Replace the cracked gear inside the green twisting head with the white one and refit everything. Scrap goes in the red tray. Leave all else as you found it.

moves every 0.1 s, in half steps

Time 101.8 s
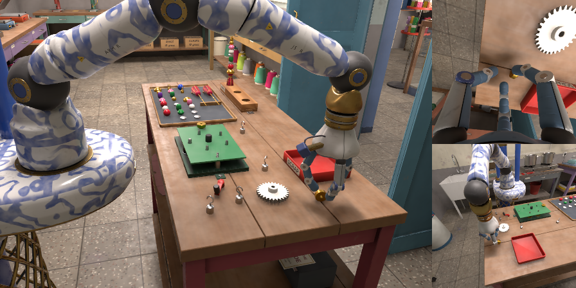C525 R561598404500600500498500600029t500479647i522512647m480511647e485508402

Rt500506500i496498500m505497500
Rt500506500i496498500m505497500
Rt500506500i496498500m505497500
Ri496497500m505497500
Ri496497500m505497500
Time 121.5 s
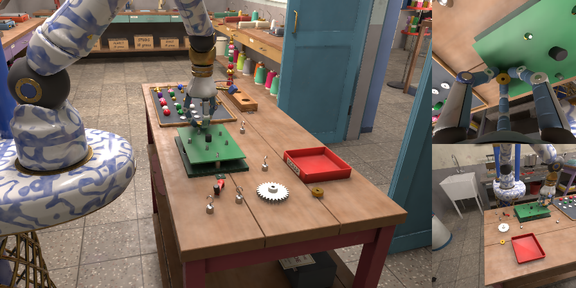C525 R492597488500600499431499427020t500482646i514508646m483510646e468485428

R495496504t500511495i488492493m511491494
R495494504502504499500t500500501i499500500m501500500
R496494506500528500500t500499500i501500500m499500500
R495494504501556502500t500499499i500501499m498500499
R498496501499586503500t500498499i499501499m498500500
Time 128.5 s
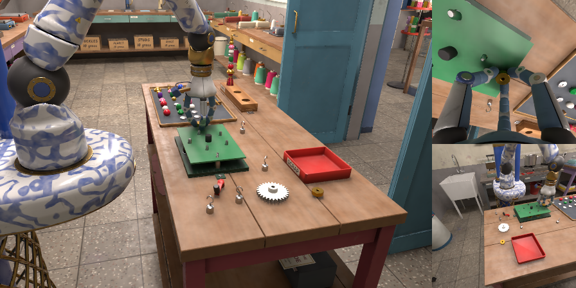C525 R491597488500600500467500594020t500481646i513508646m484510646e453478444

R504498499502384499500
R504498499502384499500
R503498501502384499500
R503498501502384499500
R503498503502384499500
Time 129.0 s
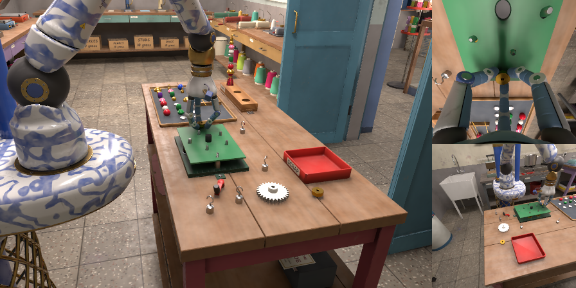C525 R491597488499600499401499515020t500481646i513508646m484510646e459480437

R501498504504384499500i476483482m520482485
R501498504504388499500
R500498506502406499500e514508485
R498498507502430499500
R498494505502462499500
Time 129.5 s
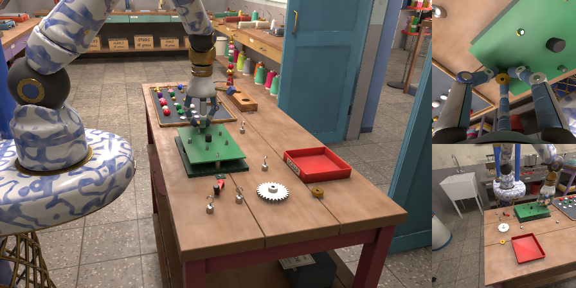C525 R492597488500600500421500438020t500481646i514508646m484510646e464483432

R498492505m519481486
R498494505500498500500
hold
hold
hold
R498484505t501519490i479485485m515483488
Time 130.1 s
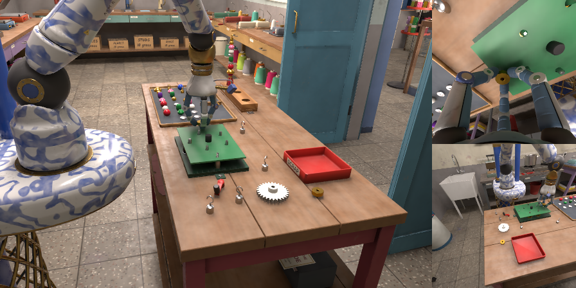C525 R492596488500600499425500433020t500481646i514507646m484510646e464482431

R503474508500504500500t501517492i482487488m512484491
R527474518502512499500t501516492i484488489m510485492
R557484525501522502500t501511495i492493495m506492496
R583492533501532502500i493492496
R596496539500538500500t501513494i493491495m509492495
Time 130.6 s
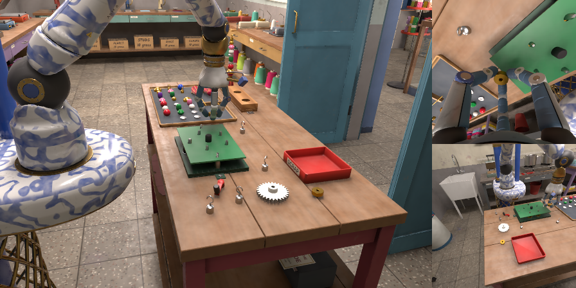C525 R502591493499600500416500445021t500479647i512507646m480508646e467486433

R599498542500540500500t501514494i492490494m511492494
R599502542500540500500
R598506540499538498500m510492495
R596516539499538498500
R582540535501536497500
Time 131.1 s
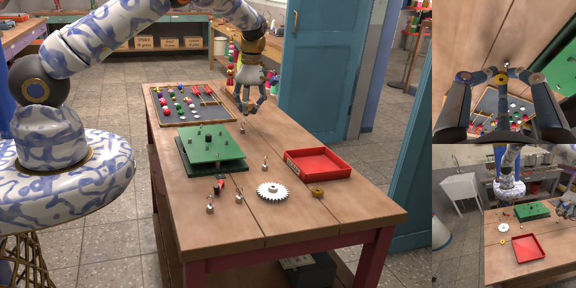C525 R526592503499600499403499475021t500479647i512507646m481508646e479504446

R565564529501530497500i493491495
R537568517501518497500
R515558506
R502536499
R500518500
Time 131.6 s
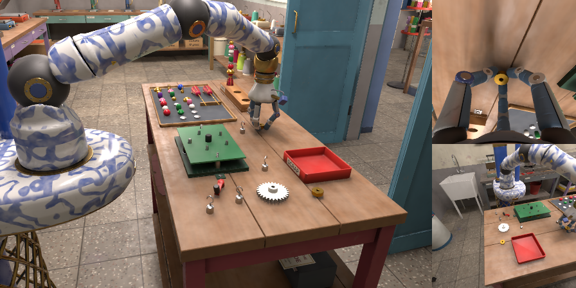C525 R538606508500600500400500493021t500479647i512507646m481508646e484519452

R500506500500500500500t500510496i497494498m505495498
Rt500511496i496493497m506494497
Rt500512495i494492496m507493496
Rt500513494i492491494m509492495
Rt500510496i494493496m507493496
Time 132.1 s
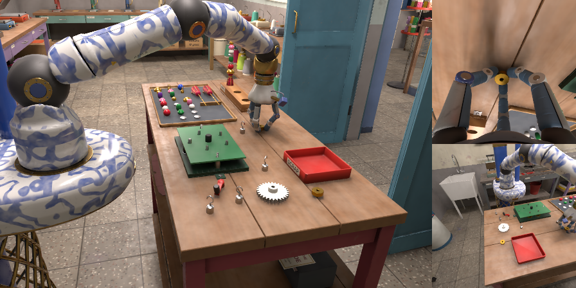C525 R538607508500600500400500493021t500480647i513507646m481509646e484519453

Rt500503499i498497499m502498499
R500500500t500499500i501500500m499500500
R500498500t500498500i501500500m499500500
Rt500498500i502501500m498501500
Rt500498500i502501500m498501500
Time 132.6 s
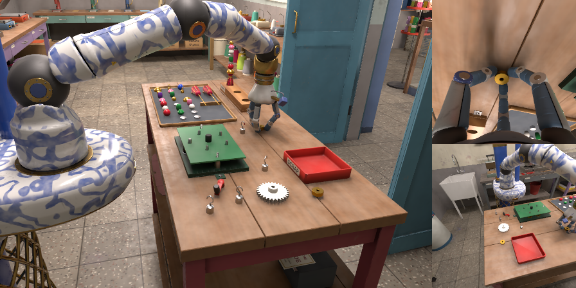C525 R538607508500600500400500493026t500477647i514508647m479510646e484519453

R500492500t500495500i506503500m495503500
R500474500t500492500i511506500m493505500
R497452497500502500500t500494500i510506500m495504500
R488426489500506500500m498502500
R477410476500514500500
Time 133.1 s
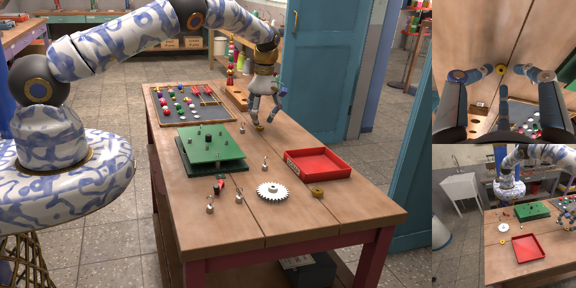C525 R537597507500600500400500495044t500469647i525514647m473515646e482513451

R456422452498524501500
R434446432499532503500
R421472419499534503500
R416490415499536503500
R415500413499536503500
